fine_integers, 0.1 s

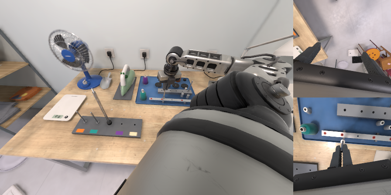R 290 -487 146, 14 -12 -98, -61 -79 1, 6. L 400 366 396, 0 0 -100, 0 100 0, 110. Base. Head -51 45. Camera 91 -63 520, 44 -55 -71, -78 -63 0
28984,-48716,14563,29019,-9850,2549,561,39991,36634,39586,-4,-31410,-4,11000,0,0,0,-8894,7868

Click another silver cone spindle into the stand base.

30595,-43488,14449,29434,-9150,2535,0,40001,36643,39599,-5,-31410,7,11000,0,0,-1,-8891,7867
